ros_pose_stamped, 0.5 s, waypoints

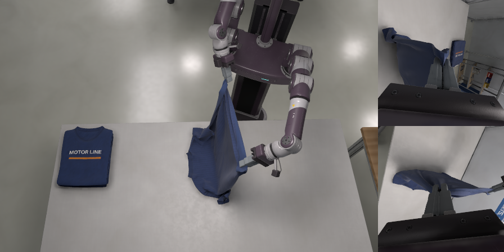R 336 -93 491, 42 44 -79, 36 72 59, 4. L 701 95 467, 39 -62 -68, 13 -70 71, 7. Base. Camera 1175 46 1732, -40 -16 -90, -36 93 -1
right_pose: {position: {x: 0.3358, y: -0.0935, z: 0.4914}, orientation: {x: 0.246, y: 0.915, z: 0.281, w: 0.153}}
right_gripper: {position: 0.0044}
left_pose: {position: {x: 0.7011, y: 0.0955, z: 0.4669}, orientation: {x: 0.907, y: 0.137, z: 0.157, w: 0.365}}
left_gripper: {position: 0.0066}
base: {forward: 0.0000, left: 0.0000, turn_left: 0.000}

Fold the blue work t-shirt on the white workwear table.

right_pose: {position: {x: 0.3240, y: -0.0590, z: 0.4561}, orientation: {x: 0.268, y: 0.914, z: 0.279, w: 0.124}}
right_gripper: {position: 0.0033}
left_pose: {position: {x: 0.6894, y: 0.1255, z: 0.4337}, orientation: {x: 0.914, y: 0.129, z: 0.170, w: 0.346}}
left_gripper: {position: 0.0031}
base: {forward: -0.0001, left: 0.0001, turn_left: 0.000}
